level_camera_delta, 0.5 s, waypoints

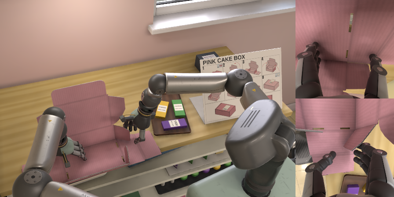R -25 1007 895, -28 96 5, -41 -16 90, 46, tips 0 -33 145, 23 33 147, 0 31 147, -23 31 146. L -300 1040 788, -5 97 22, -93 4 -36, 126, tips 0 76 144, 23 -74 147, 0 -74 146, -23 -74 146. Base. Camera 1920, 2 67 75, 100 -3 0

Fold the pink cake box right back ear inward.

R430510475518501497500t500499500i500498500m500501500r500500500 L498512498499501501491t500489504i500519505m500500500r500500500 B500500500
